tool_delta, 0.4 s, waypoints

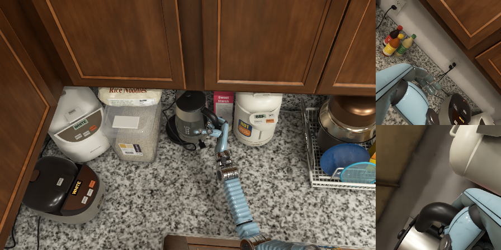R -5 1153 822, -87 -28 41, 46 -18 87, 30, tips 12 16 124, 20 64 69, 7 62 69, -9 58 62, -21 57 57. L -199 925 71, -4 11 99, 93 -35 7, 108, tips 16 -23 126, 25 -155 127, 7 -155 127, -11 -156 122, -28 -156 103. Camera 1377, -5 83 56, 100 6 0

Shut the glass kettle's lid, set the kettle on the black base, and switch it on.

R485507538499502498502t500500500i503502495m497501500r500501500l502501498 L500501498500500500500
